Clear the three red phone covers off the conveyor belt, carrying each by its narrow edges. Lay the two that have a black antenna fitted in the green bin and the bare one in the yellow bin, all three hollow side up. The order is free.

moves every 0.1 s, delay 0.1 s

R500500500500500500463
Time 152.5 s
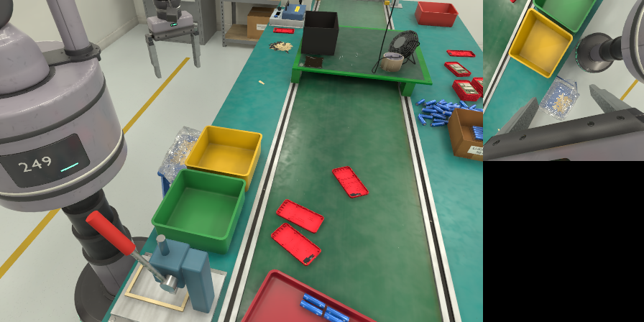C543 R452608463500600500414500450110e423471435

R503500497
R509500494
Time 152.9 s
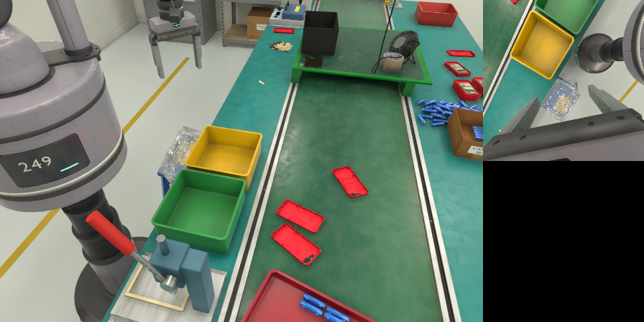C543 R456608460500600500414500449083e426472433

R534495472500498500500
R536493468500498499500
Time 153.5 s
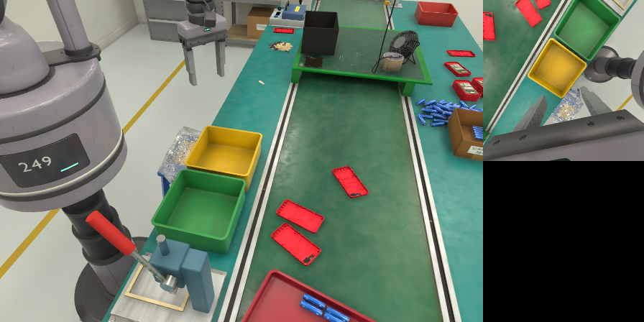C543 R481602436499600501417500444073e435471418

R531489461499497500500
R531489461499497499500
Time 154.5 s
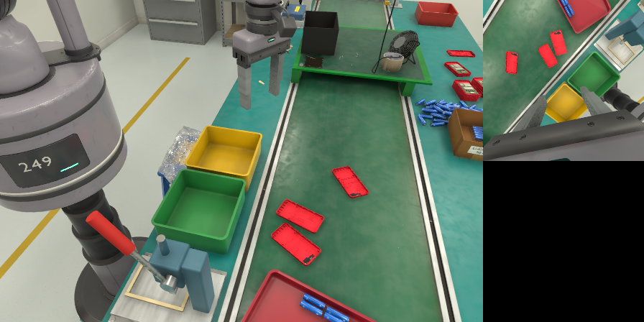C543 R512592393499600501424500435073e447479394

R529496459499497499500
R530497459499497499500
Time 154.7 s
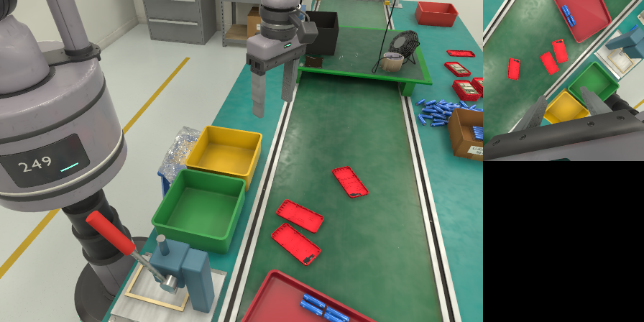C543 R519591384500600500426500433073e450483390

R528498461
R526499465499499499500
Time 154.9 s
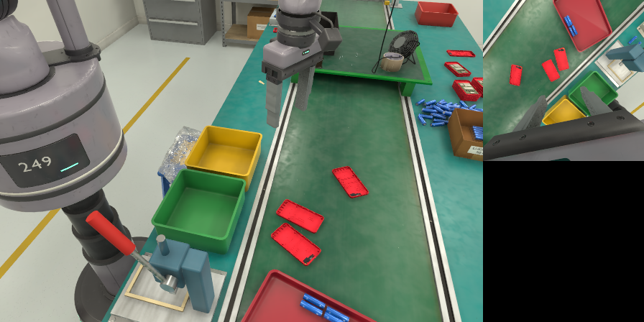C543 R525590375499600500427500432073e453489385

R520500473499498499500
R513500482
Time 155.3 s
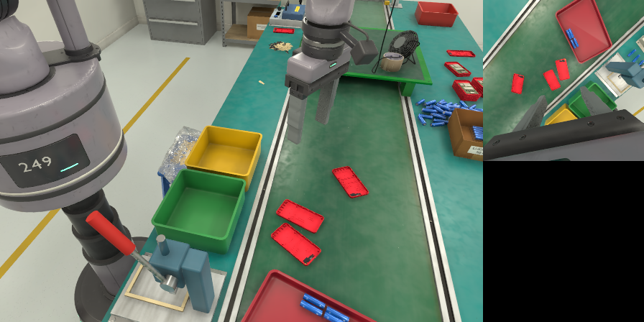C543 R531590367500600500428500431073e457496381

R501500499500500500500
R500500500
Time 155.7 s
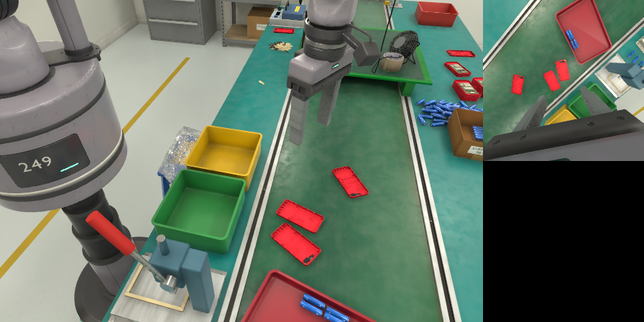C543 R531590367500600500428500431073e457496381

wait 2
R500503500
R500506500e500506500
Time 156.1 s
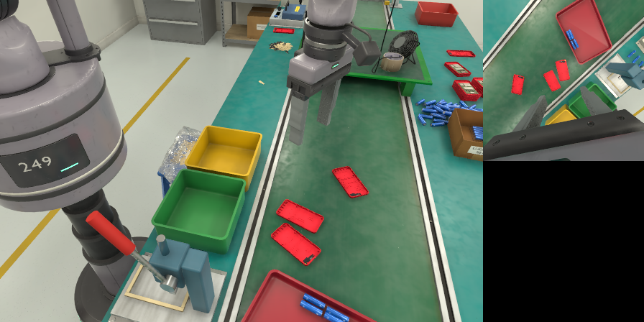C543 R531591367500600500428500431073e457496381

R500510500e499510500
R500514500e499514500
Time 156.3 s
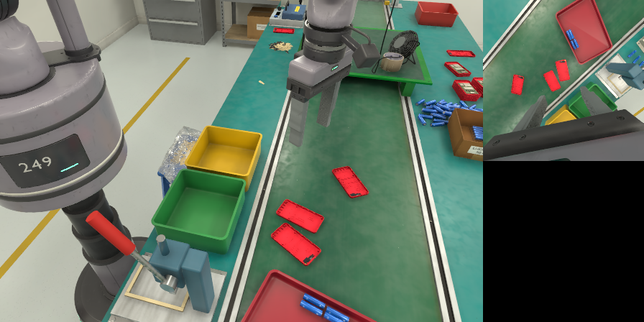C543 R531592367500600500428500431073e457499381

R500517500e500517500
R500520500e500519500
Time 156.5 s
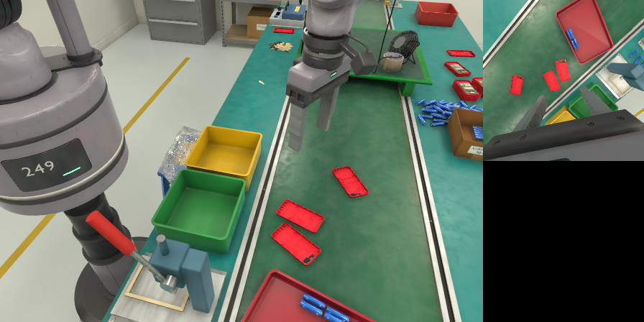C543 R531596367500600500428500431073e457502381

R500523500e501520500
R500523500e501520500
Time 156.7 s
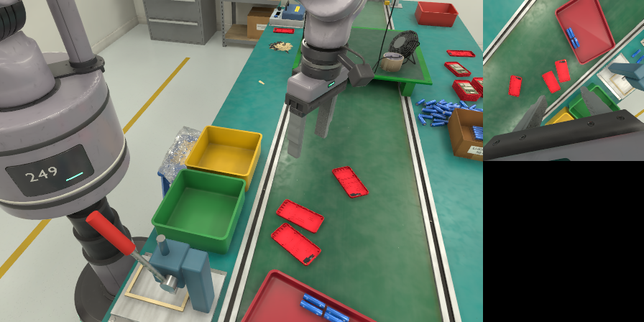C543 R531602367500600500428500431073e458507381

R500520500e500519500
R500518500e499518500
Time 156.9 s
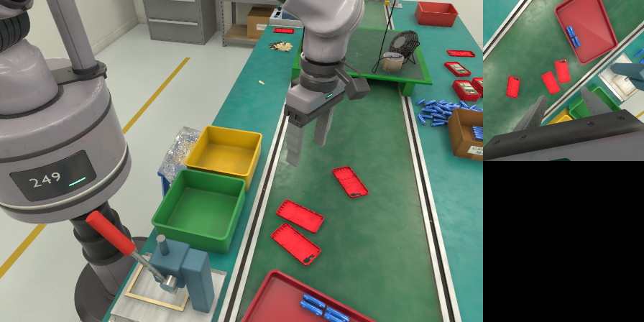C543 R531606367500600500428500431073e458511381

R500518500e499518500
R500518500e500518500
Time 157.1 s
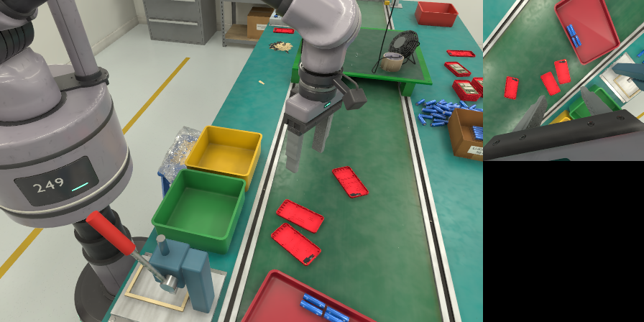C543 R531611367500600500428500431073e458516381

R500518500e500518500
R500517500e499518500
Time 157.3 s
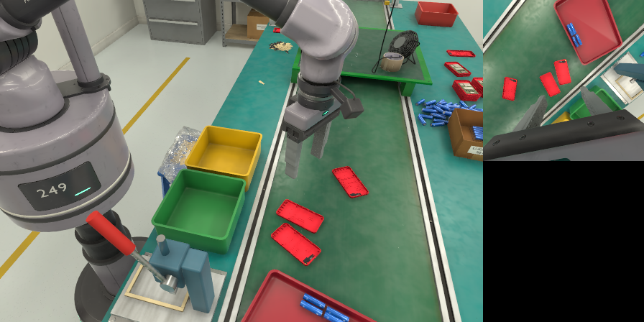C543 R531614367500600500428500431073e458520381

R500519500e500519500
R500520500e500519500
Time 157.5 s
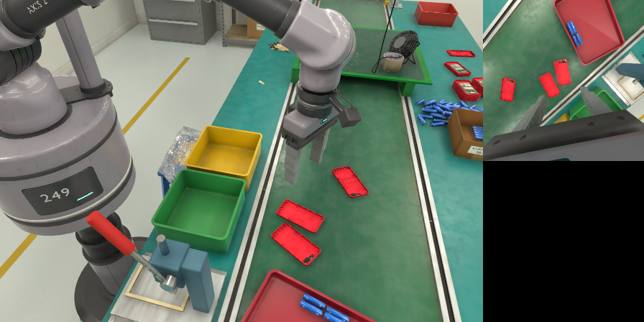C543 R531618367500600500428500431073e458524381

R500519500e500518500
R500517500e499517500
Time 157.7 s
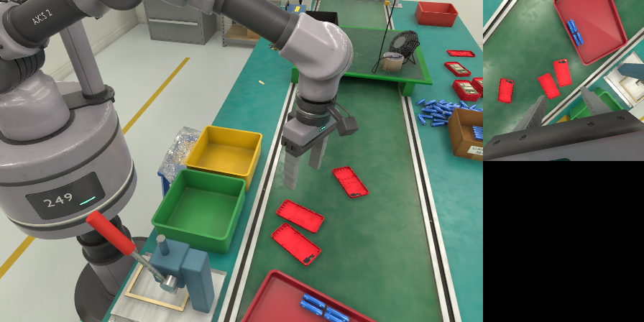C543 R531624367500600500428500431073e458528381

R500517500e499517500
R500518500e500518500
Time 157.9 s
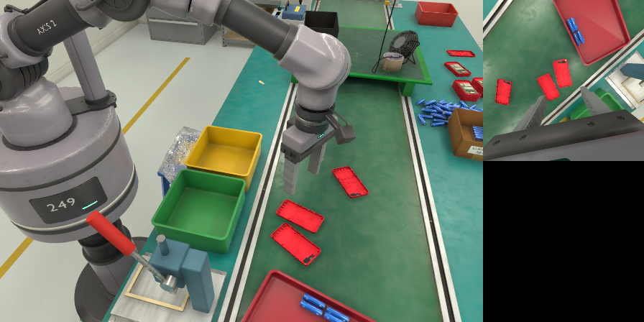C543 R531626367500600500428500431073e458532381

R500518500e500518500
R500518500e500518500
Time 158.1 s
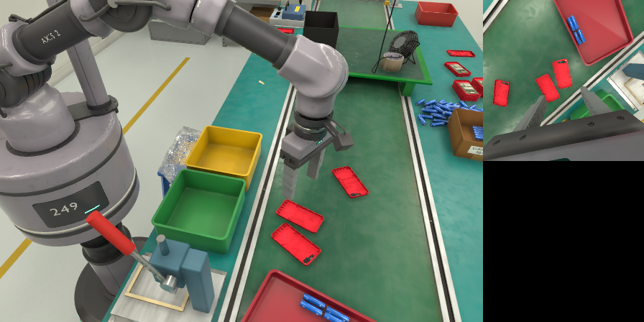C543 R531631367500600500428500431073e458536381

R500517500e499518500
R500519500e500519500
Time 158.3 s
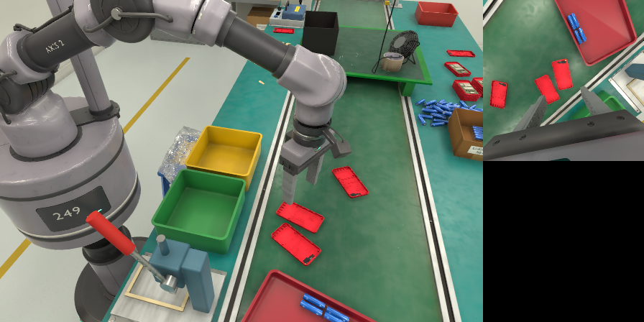C543 R531635367500600500428500431073e458540381

R500519500e500519500
R500519500e500519500
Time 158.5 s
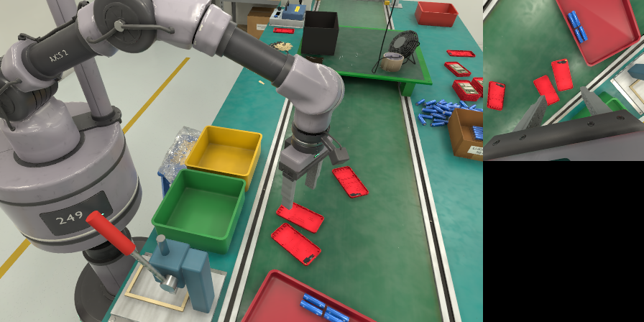C543 R531640367500600500428500431073e458544381

R500519500e500519500
R500519500e500518500
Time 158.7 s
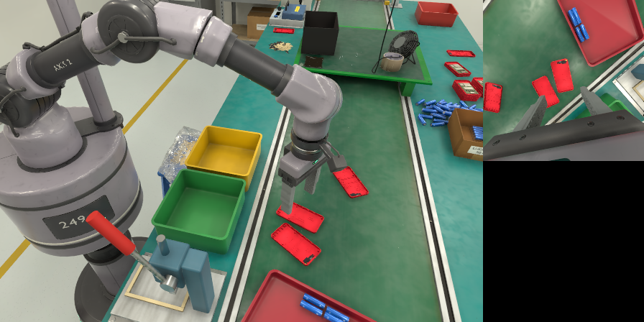C543 R531643367500600500428500431073e458549381

R500517500e500517500
R500516500e499517500
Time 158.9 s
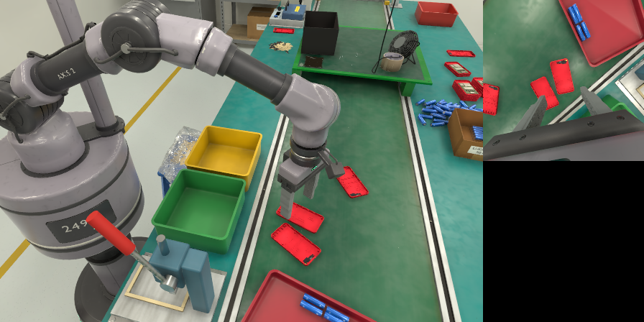C543 R531647367500600500428500431073e458553381

R500519500e500519500
R500520500e500519500
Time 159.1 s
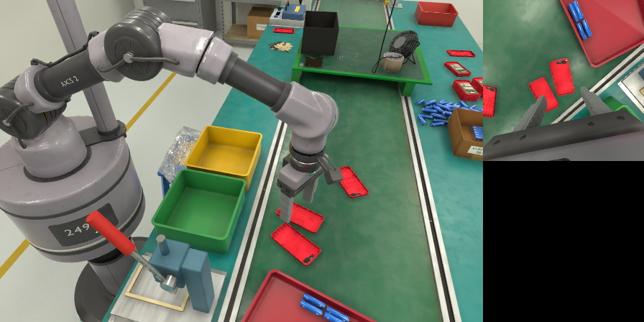C543 R531651367500600500428500431073e458557381

R500518500e500518500
R500517500e499518500
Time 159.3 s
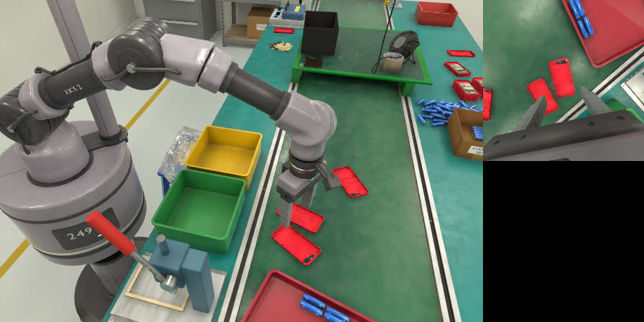C543 R531655367500600500428500431073e458561381

R500519500e500519500
R500519500e500519500
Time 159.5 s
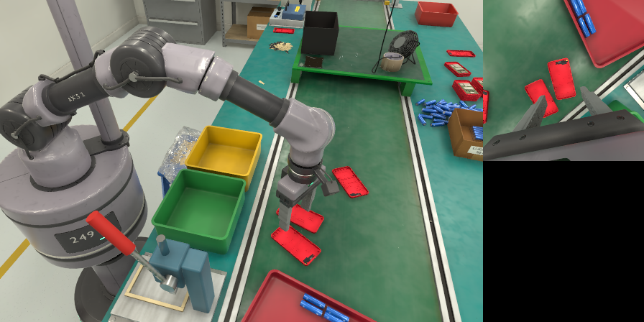C543 R531660367500600500428500431073e458565381

R500518500e499518500
R500515500e499517500
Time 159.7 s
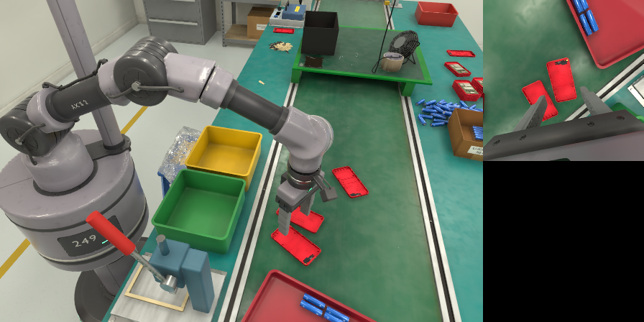C543 R531663367500600500428500431073e458569381

R500512500e499516500
R500509500e499511500
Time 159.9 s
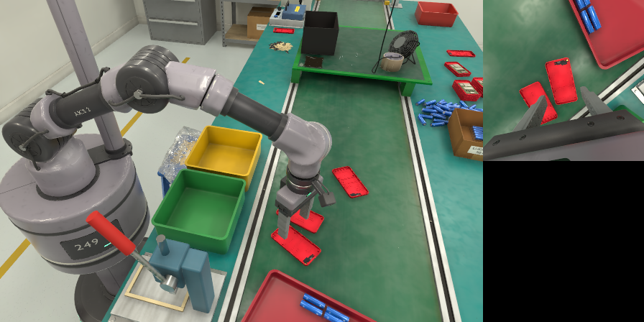C543 R531667367500600500428500431073e457573381

Re500505500
hold
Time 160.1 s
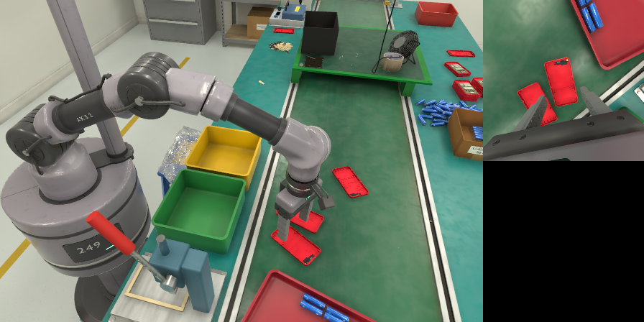C543 R531668367500600500428500431073e457574381

R500501500
hold
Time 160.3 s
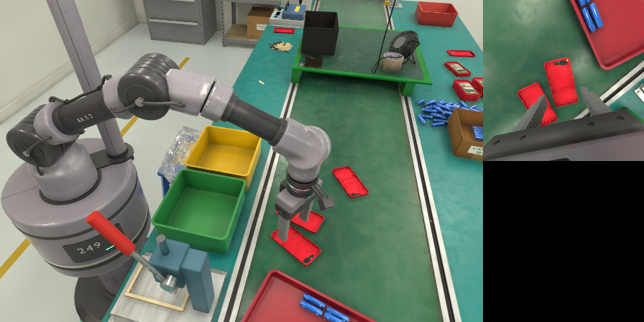C543 R531668367500600500428500431073e457574381

hold
hold
R502504498
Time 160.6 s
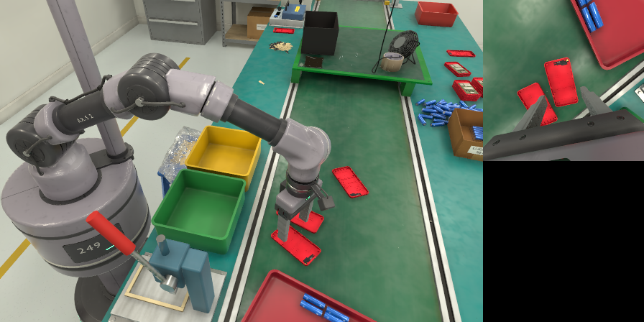C543 R531668367500600500428500431073e457574381

R504510496
R505518495
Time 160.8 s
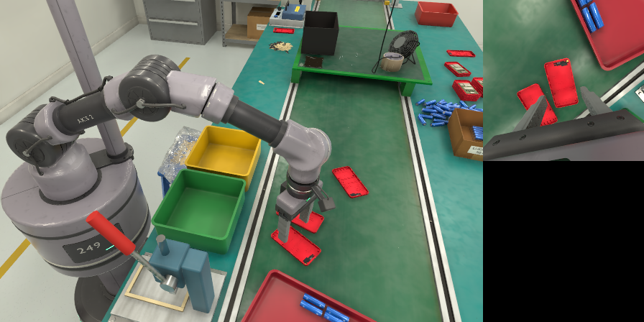C543 R532671365500600500428500431073e458576380

R505524495
R504524496
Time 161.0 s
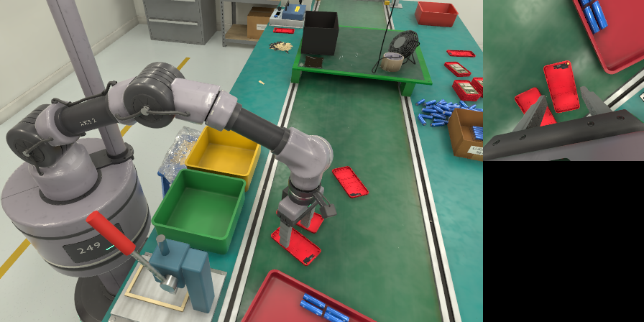C543 R533676365499600500428500431073e460580379

R502521498
R500515500
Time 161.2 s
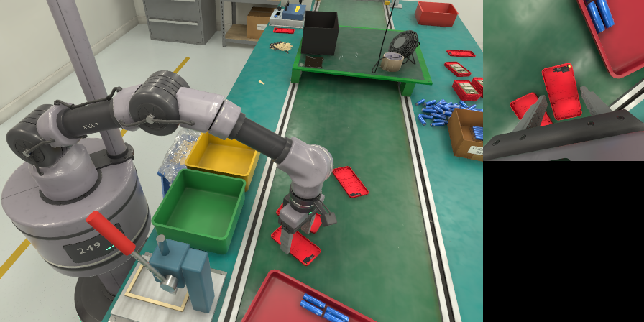C543 R533680364499600500428500431073e461583379

R500509500
hold
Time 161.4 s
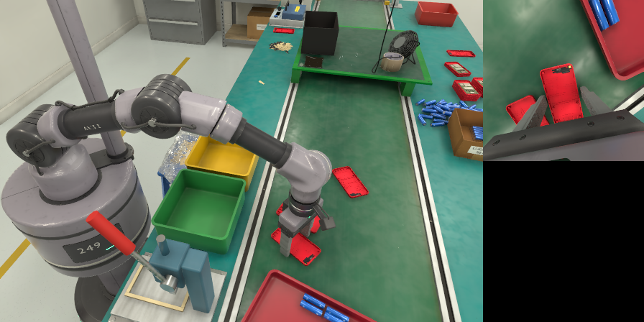C543 R533683364500600500428500431073e461584379

hold
hold
R500500500500501500460
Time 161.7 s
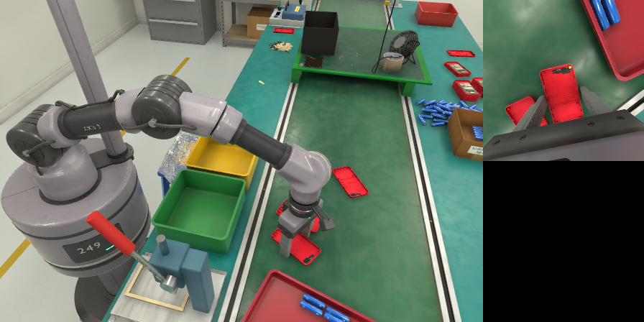C543 R533683364500600500428500431073e461584379

R500501500500501500460
R500501500500500500460
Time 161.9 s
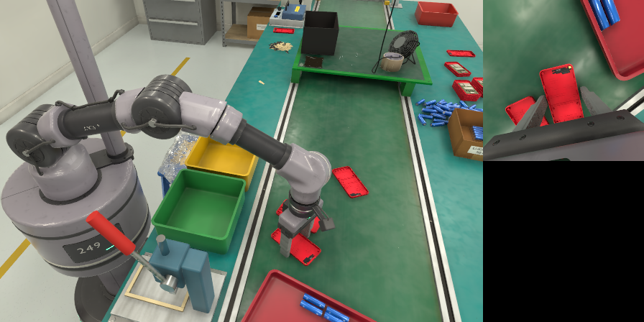C543 R534683364500600500427500431064e461584379

R500500500500499500460
R500500500500500500490
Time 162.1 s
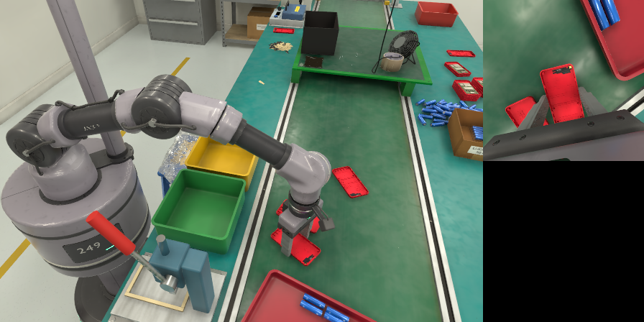C543 R534683364500600500428500431064e461584379

R500500500500500500490
R499497500500500500490
R499490500
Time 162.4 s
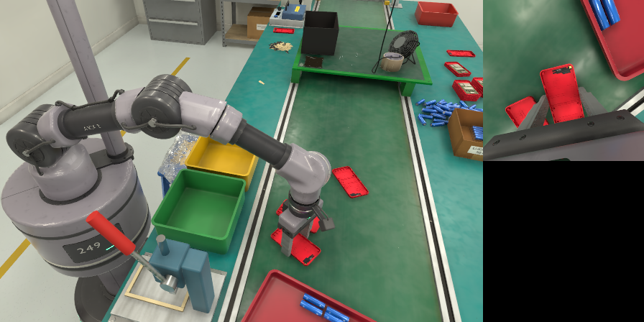C543 R533683364500600500428500431064e461583379

R497479501500498501500
R492467502501495501500
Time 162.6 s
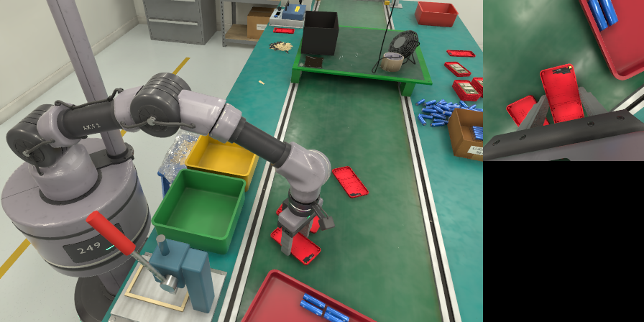C543 R533679364500600500428500431064e460581379

R484461503500493500500
R474461504500492501500
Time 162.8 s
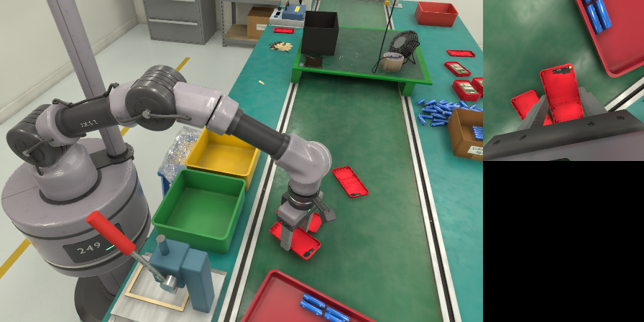C543 R531671365500600500431501427064e456572380

R465466506500490502500
R459473506500489502500
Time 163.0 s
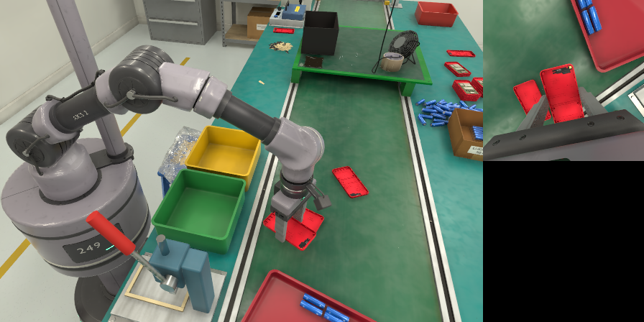C543 R525663366501600500436501423064e450562381

R454480507500489502500
R451487508500489502500
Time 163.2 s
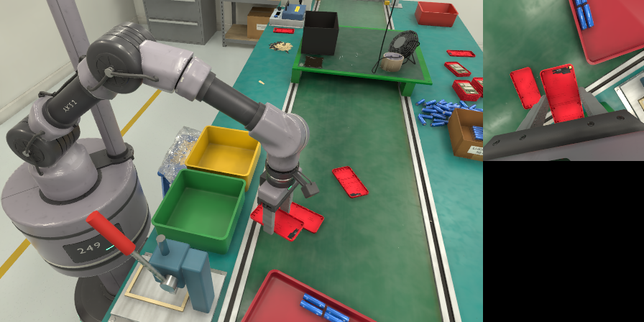C543 R515658367501600500443500418064e442553383

R450492508500488502500
R449495508500488502500
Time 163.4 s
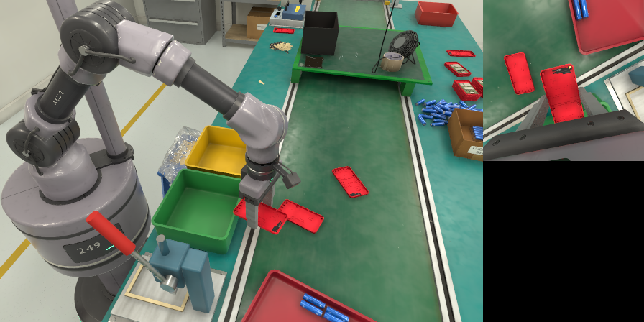C543 R504655369501600500451500413064e434546384

R449498508500489502500
R449501508500489502500
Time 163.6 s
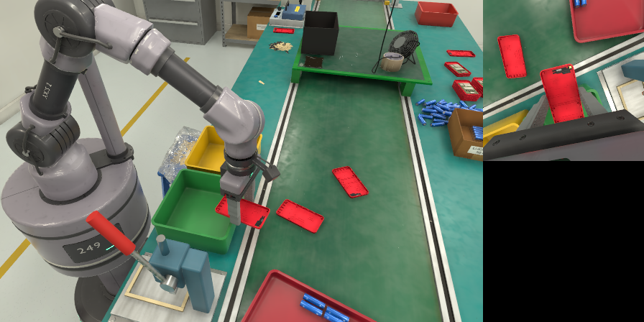C543 R490655372501600500461500408064e426541386

R452503508500490501500
R456503507501492501500
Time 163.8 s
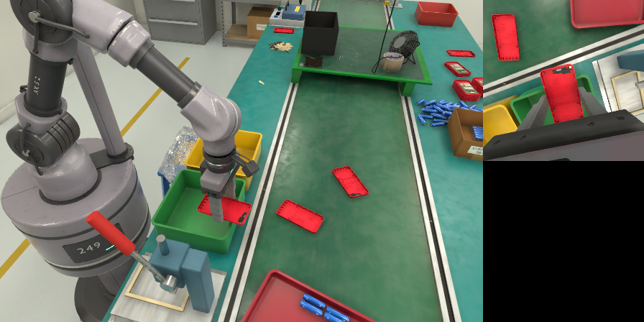C543 R482655373501600500467500406064e419537387

R465503505500494502500
R476503504500496502500
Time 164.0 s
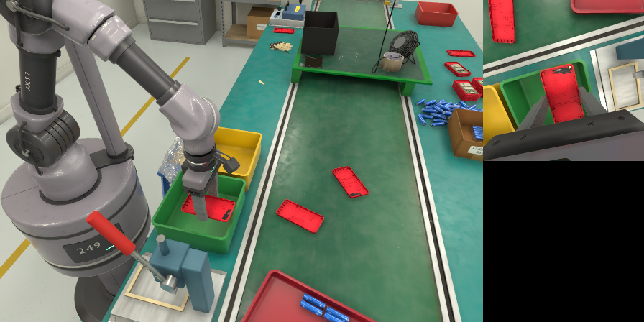C543 R473656374501600500472500404064e414534388

R487502503
hold
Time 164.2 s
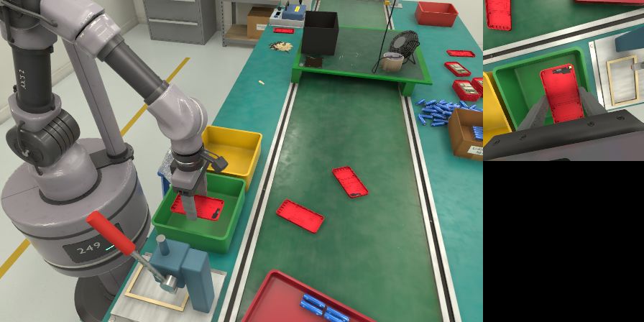C543 R469656375500600500474500403064e412534388

hold
hold
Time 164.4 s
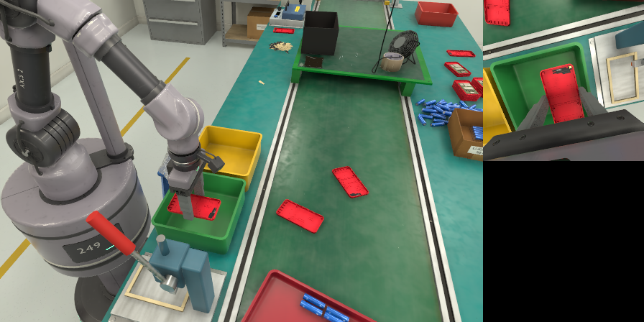C543 R468656375499600500474500403064e412534388

R500505499
R500512499
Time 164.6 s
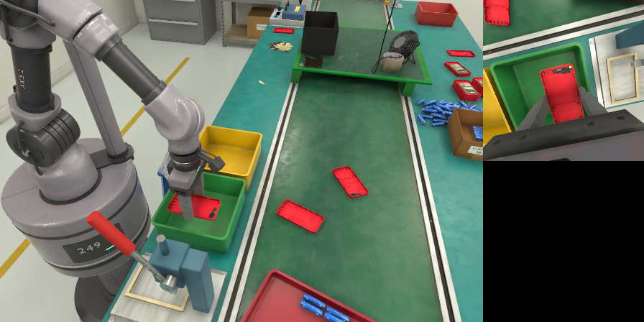C543 R468657375499600500474500403064e413534388

R500523500
R500531500
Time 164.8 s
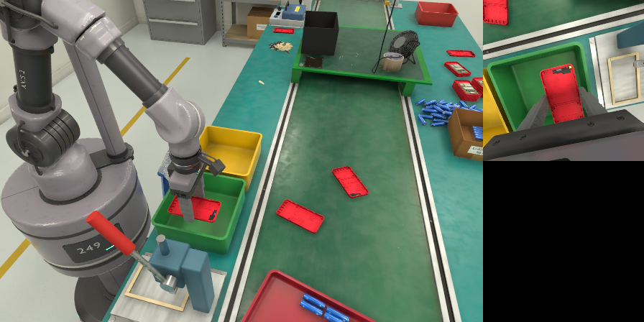C543 R468662375498600500474500403064e417535387

R500535500
R500534500
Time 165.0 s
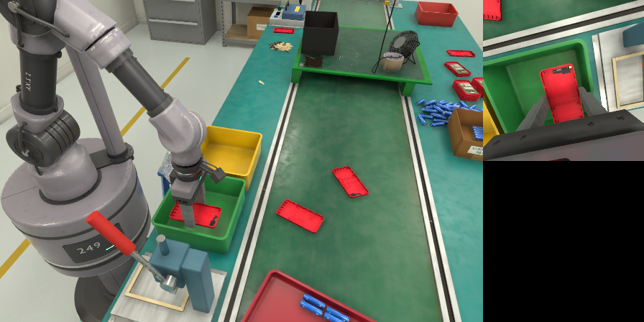C543 R468668375498600500474500403064e423538386

R500528500
R500521500
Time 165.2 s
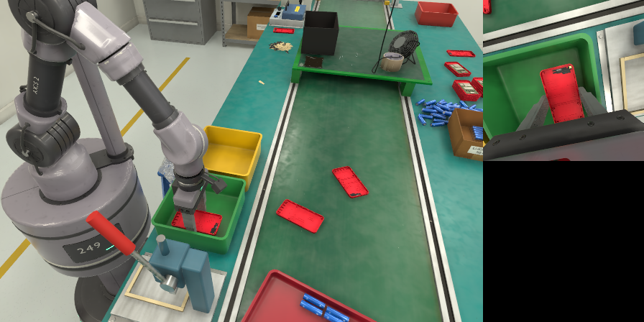C543 R468675375498600500474500403064e427541385

R500514500
R500508500
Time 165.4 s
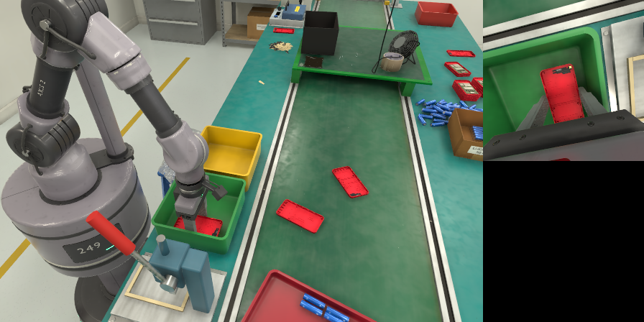C543 R468680375499600500474500403064e430543384

R499504500
hold
